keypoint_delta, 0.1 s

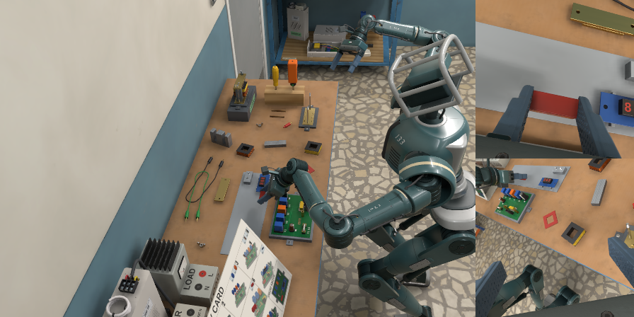R 318 1055 1663, -55 61 -57, -47 34 82, 110. L -45 1289 1201, -63 76 14, 21 0 98, 45. Base. Camera 1357, -7 67 74, 99 11 0

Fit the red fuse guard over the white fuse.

L537490465498502490503502509 B500500500
